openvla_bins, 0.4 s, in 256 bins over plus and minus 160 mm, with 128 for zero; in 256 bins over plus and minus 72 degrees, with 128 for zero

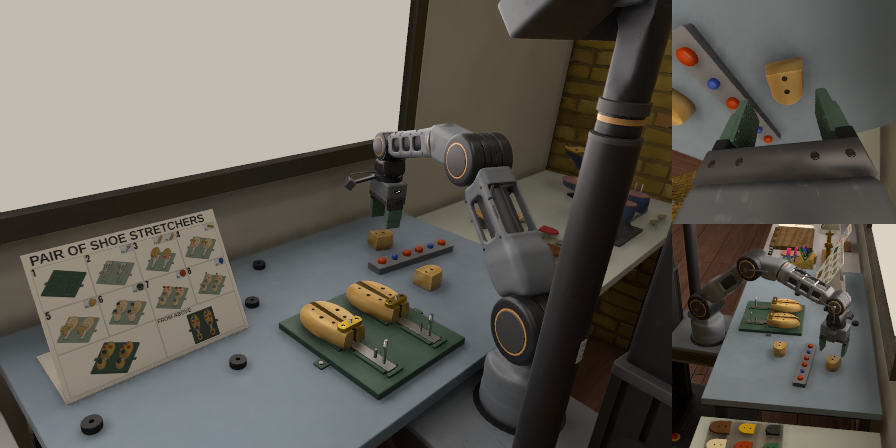R 125 -17 1363, -5 92 39, -39 -38 84, 71. Base. Camera 600, 5 -92 -40

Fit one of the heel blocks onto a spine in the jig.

128 135 132 128 128 128 192 128 128 128
